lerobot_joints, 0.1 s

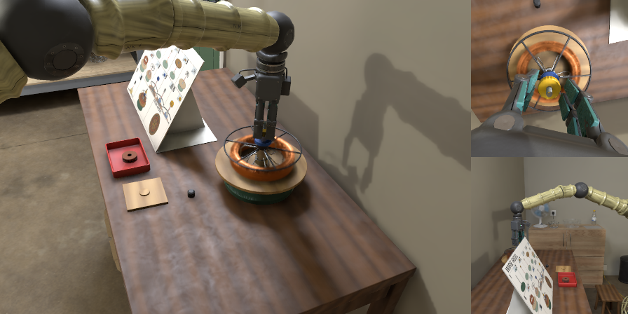R joints 115 12 16 45 -20 -73 54, 1017 -309 176, 0 0 -100, 78 62 0, 50. Torso joints 582. Camera 360 -819 697, 59 54 -60, 70 -72 4
{"j1.pos": 115.3, "j2.pos": 11.8, "j3.pos": 15.9, "j4.pos": 44.7, "j5.pos": -20.3, "j6.pos": -72.5, "j7.pos": 54.2, "grip.pos": 45, "t1.pos": 582.3}

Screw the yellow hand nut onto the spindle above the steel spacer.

{"j1.pos": 114.9, "j2.pos": 13.1, "j3.pos": 19.6, "j4.pos": 44.8, "j5.pos": -24.2, "j6.pos": -73.1, "j7.pos": 30.1, "grip.pos": 45, "t1.pos": 582.4}
